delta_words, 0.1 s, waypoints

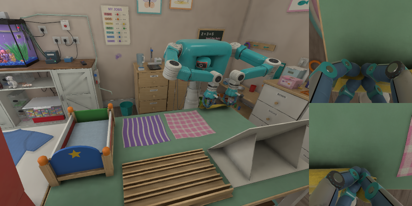R 389 505 855, -1 100 1, -86 -1 51, 3, tips 0 -7 125, 2 0 126, 0 10 123, -6 0 122. L 555 508 897, 0 100 0, -52 0 -86, 3, tips 0 10 121, 10 0 120, 0 -7 119, -8 0 120. Base. Camera 546, 1 50 87, 100 -3 0

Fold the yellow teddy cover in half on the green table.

R right 2 down 3 near 12 cw 1 close 3t500521486i469500478m500476484r522500484 L right 3 down 2 near 12 tipaway 1 close 3t500489493i482500489m500513491r516500489 B500500500
